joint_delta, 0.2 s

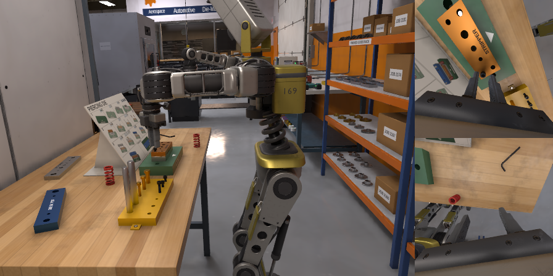R joints 129 85 -113 117 100 -103 12, 336 -385 1083, 0 0 -100, 34 -94 0, 66. L joints 90 22 -96 96 90 -84 -60, 430 48 964, 0 1 -100, -71 70 1, 23. Torso joints 451. Base. Camera 128 1194 1283, 8 -96 -25, -100 -8 -4

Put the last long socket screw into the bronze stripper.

R500499500501500500501500 L516555506550511489537500 B500500500
